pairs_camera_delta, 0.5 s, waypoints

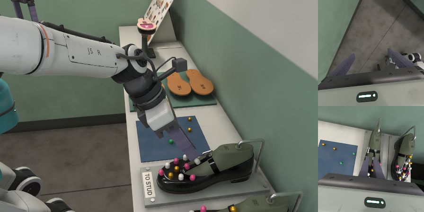R 73 104 626, 52 71 48, 14 49 -86, 16. L -621 -379 1287, 0 84 55, 77 35 -54, 128. Camera 522, 0 -84 -55

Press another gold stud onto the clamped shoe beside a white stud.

R: position x=+19 y=-59 z=+169 rotation rx=-1.2 ry=-16.1 rz=+24.9 grip=+5 | L: position x=+1 y=+0 z=+0 rotation rx=+0.0 ry=-0.1 rz=+0.0
